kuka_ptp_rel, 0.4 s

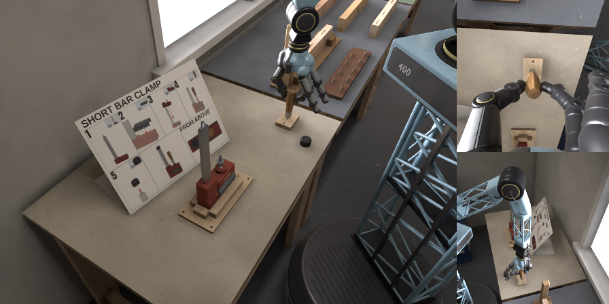R joints 70 51 1 129 -57 1 -143, 220 -432 123, -1 0 -100, -64 77 1, 27, tips 0 -25 175, 30 111 168, 0 25 177, -30 106 172. Torso joints 740. Camera 733 445 837, -22 -67 -71, -95 31 0

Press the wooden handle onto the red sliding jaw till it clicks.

PTP_REL {A1 1.07, A2 -7.48, A3 8.38, A4 3.71, A5 2.71, A6 7.01, A7 2.22}
GRIP(11.8)
SET_index({index_x 0.0, index_y -8.2, index_z 4.9})
SET_ring({ring_x 0.0, ring_y -1.0, ring_z 0.2})
